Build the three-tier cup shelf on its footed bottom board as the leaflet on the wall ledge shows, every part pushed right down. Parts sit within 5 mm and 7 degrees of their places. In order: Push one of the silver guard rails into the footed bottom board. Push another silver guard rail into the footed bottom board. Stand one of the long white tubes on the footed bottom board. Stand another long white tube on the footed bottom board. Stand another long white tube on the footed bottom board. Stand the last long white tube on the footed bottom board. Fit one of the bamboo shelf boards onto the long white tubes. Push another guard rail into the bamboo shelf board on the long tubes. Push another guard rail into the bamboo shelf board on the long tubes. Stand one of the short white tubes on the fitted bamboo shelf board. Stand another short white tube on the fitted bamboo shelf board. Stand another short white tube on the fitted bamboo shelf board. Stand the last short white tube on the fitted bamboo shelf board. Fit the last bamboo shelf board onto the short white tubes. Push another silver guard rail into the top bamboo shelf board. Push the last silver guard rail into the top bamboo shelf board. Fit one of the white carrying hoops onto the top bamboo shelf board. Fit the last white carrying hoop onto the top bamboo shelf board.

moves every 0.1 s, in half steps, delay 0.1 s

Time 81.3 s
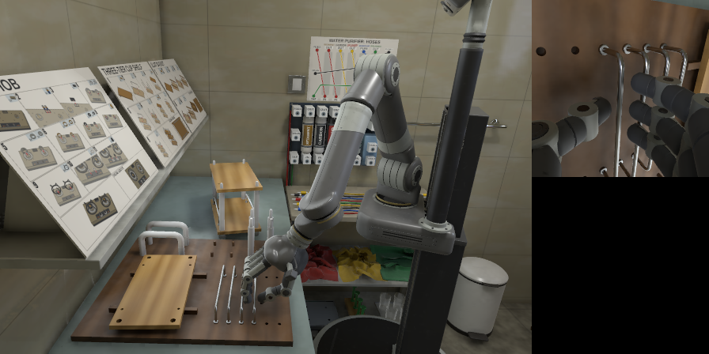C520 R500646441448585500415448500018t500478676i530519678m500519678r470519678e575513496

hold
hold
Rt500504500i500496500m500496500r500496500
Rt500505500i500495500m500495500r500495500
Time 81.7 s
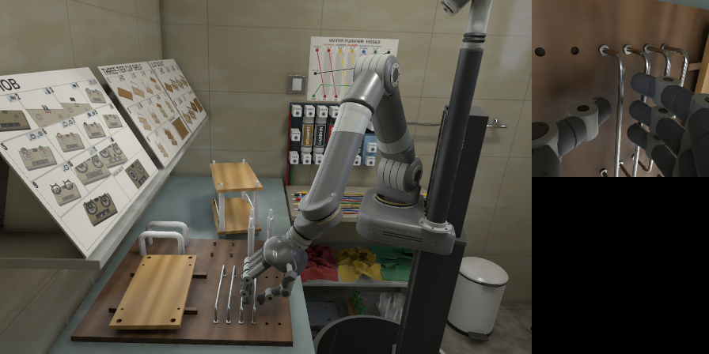C520 R500646441448585500415448500018t500478676i530519678m500519678r470519678e574514495

Rt500505500i500495500m500495500r500495500
Rt500505500i500495500m500495500r500495500
Rt500505500i500495500m500495500r500495500
Rt500505500i500495500m500495500r500495500
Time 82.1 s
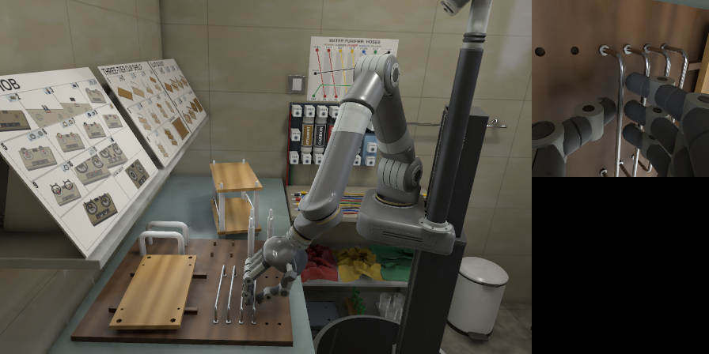C520 R500646441448585500415448500006t500484676i530513678m500513678r470513678e574514495

Rt500501500i500498500m500495500r500494500
Rt500505498i500497499m500498499r500498499
Rt500513494i500494497m500495497r500494497
Rt500520490i500490495m500491495r500491495
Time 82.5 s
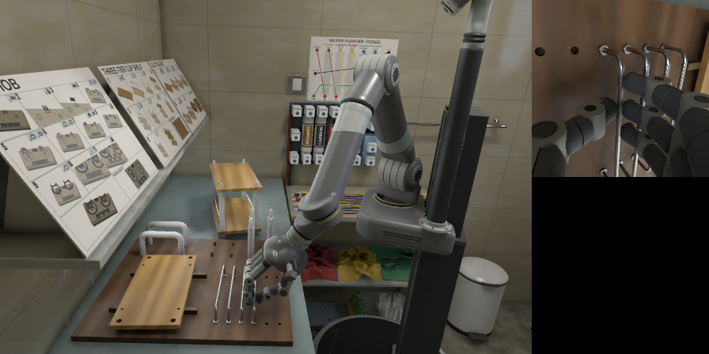C520 R500646441448585500415448500003t500485676i530511679m500511678r470511679e575514495

R500496500t500521489i500489495m500490495r500490495
R500474500m500490496r500489495
R498448505
R493430520500498500500t500520491
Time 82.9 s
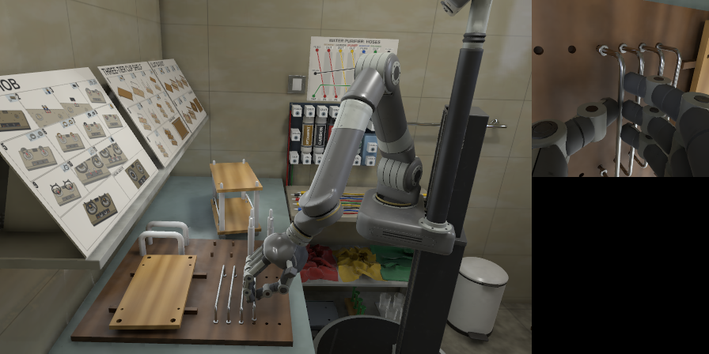C520 R500642441448585500415448500000t500487675i530510678m500510678r470510678e575513497

R485424536500496500500
R479422549500496500500
R475420555500496500500
R474420558
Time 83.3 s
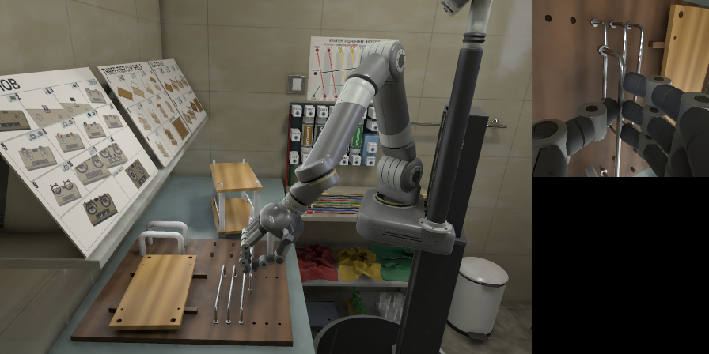C520 R497625449447585498415447497000t500487675i530510678m500510678r470510678e582505508

R474420558502496499500
R472422559502496499500
R471422561500496500500
R470426564499496498500
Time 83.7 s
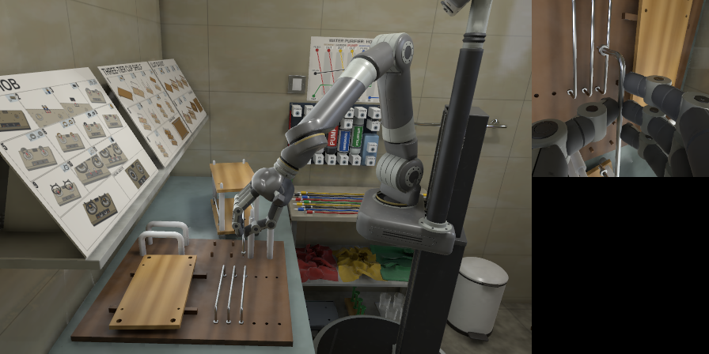C520 R491607462447585497415447495000t500487675i530510678m500510678r470510678e590500520

R467430567501496497500
R465438573502496499500
R464446577500496500500
R459454581500494500500
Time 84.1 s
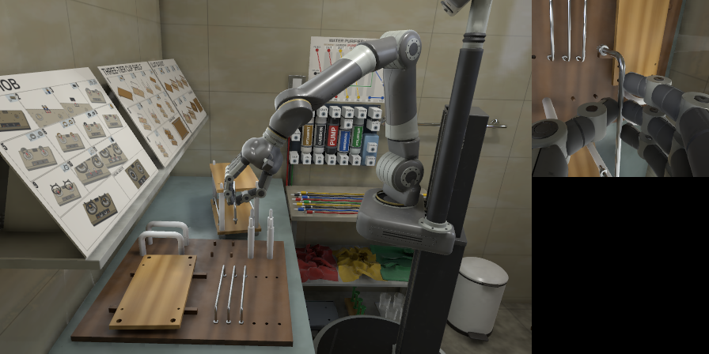C520 R483593478448585495415448492000t500487675i530510678m500510678r470510678e598497527

R455466587
R454480588500496500500
R455490592500496500500
R458496595501496502500
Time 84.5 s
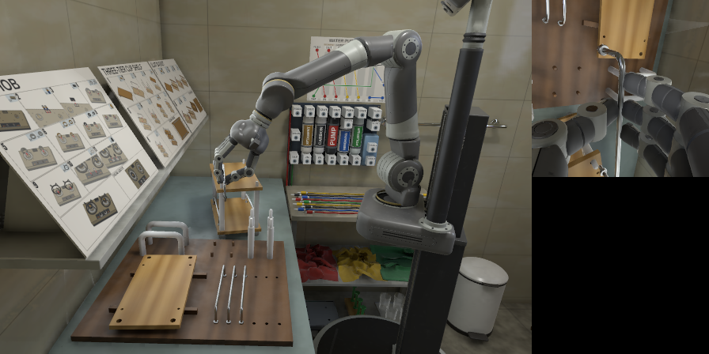C520 R474586497449586493415448489000t500487675i530510678m500510678r470510678e599496531

R463500595501496502500
R469502599502496499500
R474502601500496500500
R480502601500496500500
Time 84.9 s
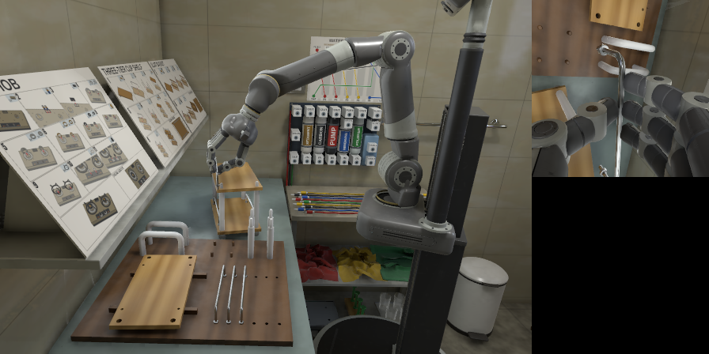C520 R466586519449586492416448486000t500487675i530510678m500510678r470510678e595497534

R485504601500496500500
R489504600500496500500
R492506603500496500500
R494506602500496500500
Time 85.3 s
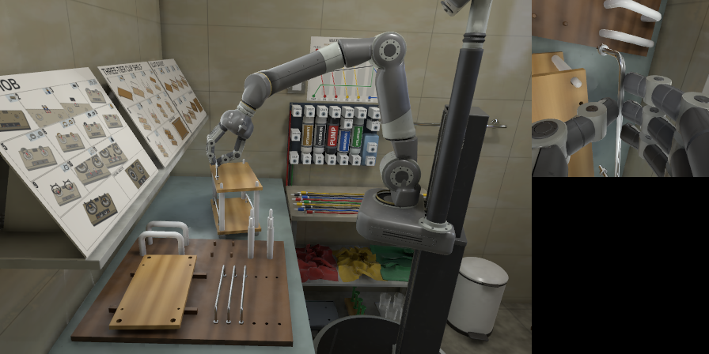C520 R463587541449586490416448483000t500487675i530510678m500510678r470510678e592498539

R493508595501496502500
R493522574501496502500
R496534549
R497540525502500499500
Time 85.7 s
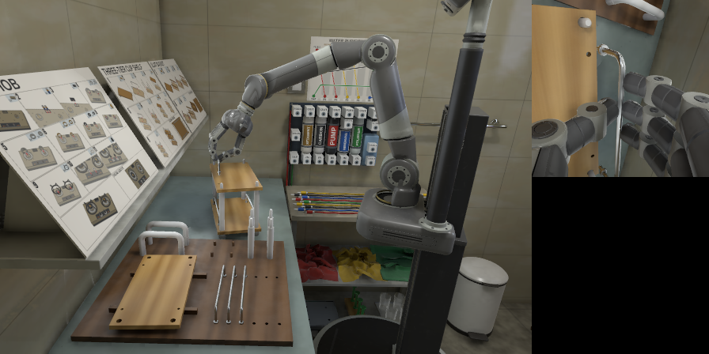C520 R461591560449585488417448480000t500487675i530510678m500510678r470510678e588500545

R500536506
R502522499
hold
hold
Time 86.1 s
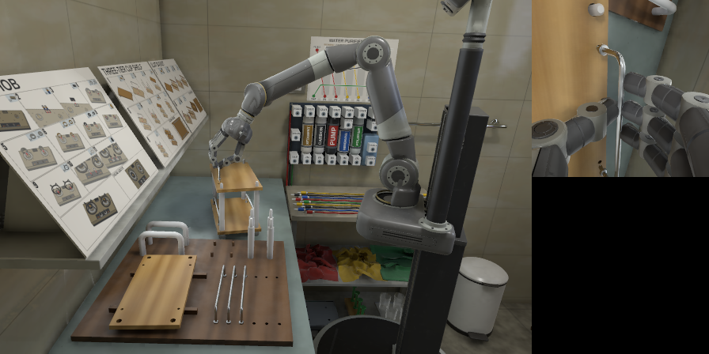C520 R461597561450586488417448480000t500487675i530510678m500510678r470510678e585501547

R500500500
hold
R500502500498500501500
R500506500497500503500
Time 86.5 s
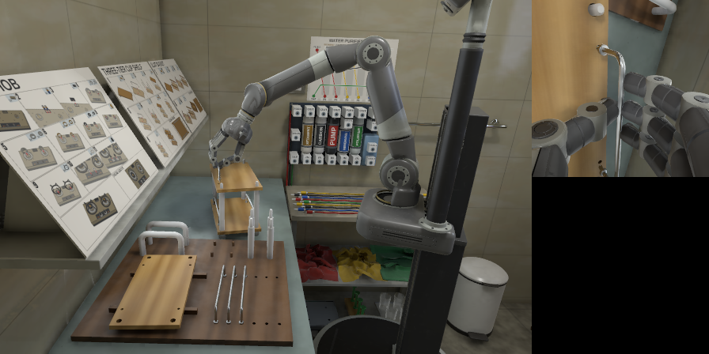C520 R461597561449586488417448480000t500487675i530510678m500510678r470510678e585501547

R498508501498500505500
R496508502
R498508501
R498508501
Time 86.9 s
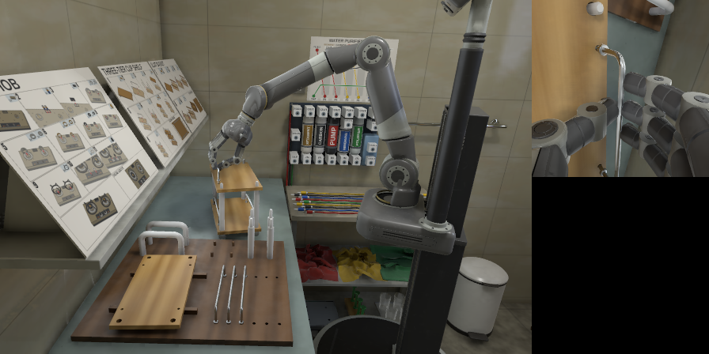C520 R460599562447584487418446481000t500487675i530510678m500510678r470510678e585501547

hold
R500502500
hold
hold
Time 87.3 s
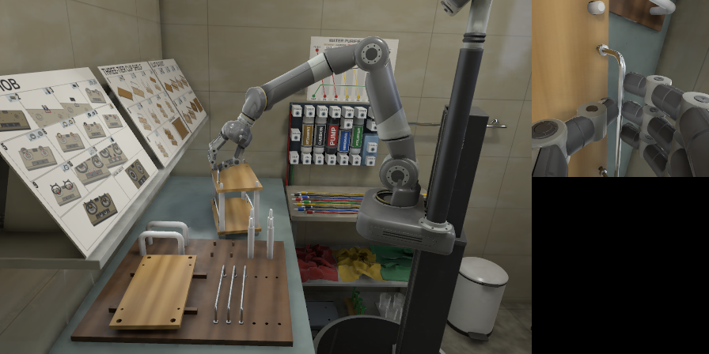C520 R460600562447584487418446481000t500487675i530510678m500510678r470510678e584501548

hold
R500504500
R500506500
R500508500
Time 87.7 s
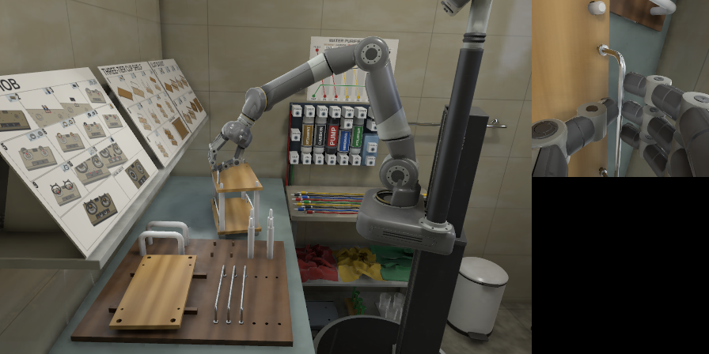C520 R460600561448584487418446481000t500487675i530510678m500510678r470510678e584501548

R503508501
hold
R500502500
hold
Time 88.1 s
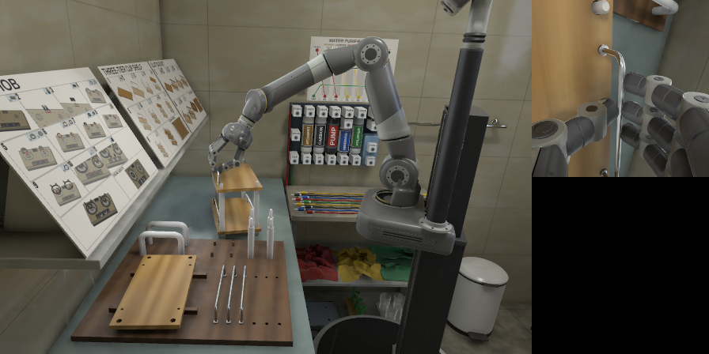C520 R461602562447584487418446481000t500487675i530510678m500511678r470511678e584501548

hold
R500500500t500515493i500492497m500492497r500492497
Rt500505498i500497499m500497499r500497499
R500498500t500499500i500501500m500501500r500501500
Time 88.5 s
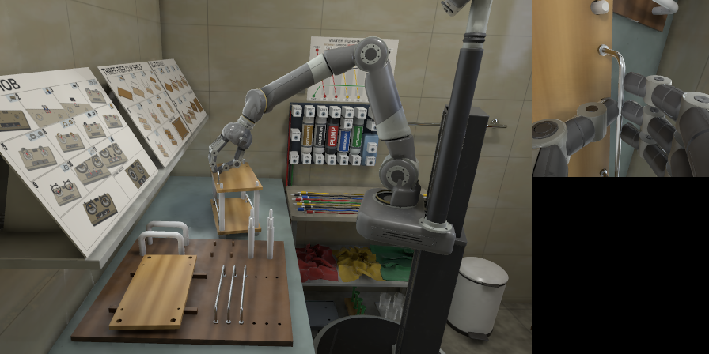C520 R461602562447584487418446481001t500487675i530510678m500511678r470511678e583501548

Rt500498500i500502500m500502500r500502500
Rt500497500i500503500m500503500r500503500
Rt500496500i500504500m500504500r500504500
Rt500493500i500507500m500506500r500506500
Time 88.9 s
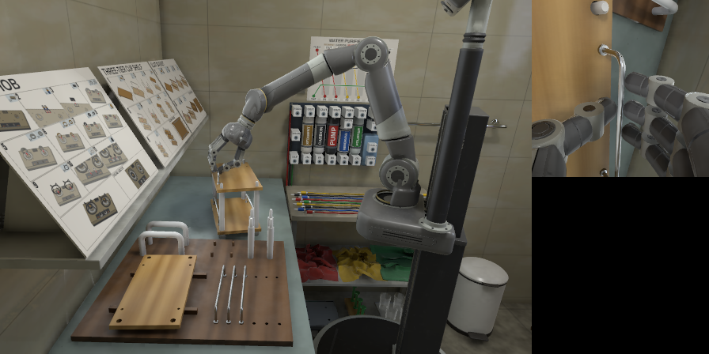C520 R461601561447584487418446481006t500484676i530513678m500513678r470513678e584501548

R503496501t500495500
R516478502
R530460499m500502500r500502500
R540464471
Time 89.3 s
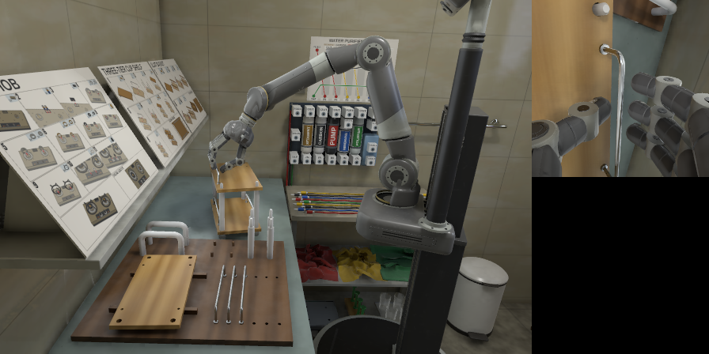C520 R463598562447584487418446481017t500479676i530519678m500519678r470519678e585501547

R541482436500504500500
R536498414501506497500
R533508407501504497500
R532516407499504498500
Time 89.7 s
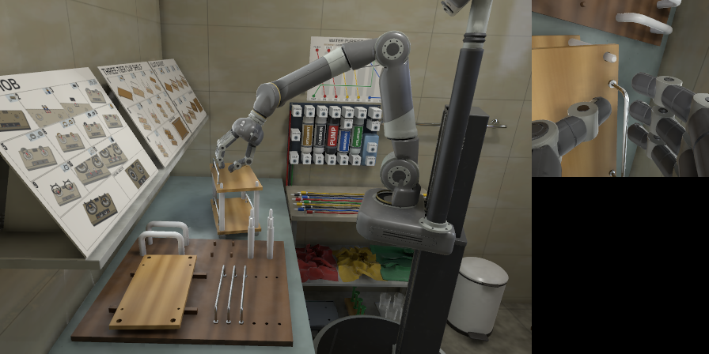C520 R471595547447584489417446483018t500478676i530520678m500519678r470520678e596497541

R532520407499504498500
R531522406500504500500
R529524406500504500500
R528528409499506498500
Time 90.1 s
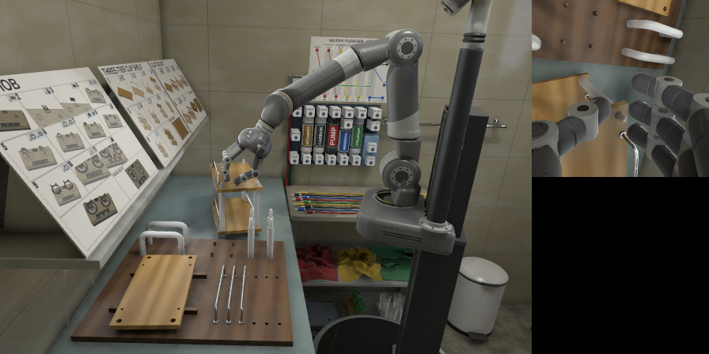C520 R478600526447584491417446486018t500478676i530520678m500519678r470520678e602496536

R525530408499506498500
R525532408500504500500
R526532410500504500500
R526534410499506498500
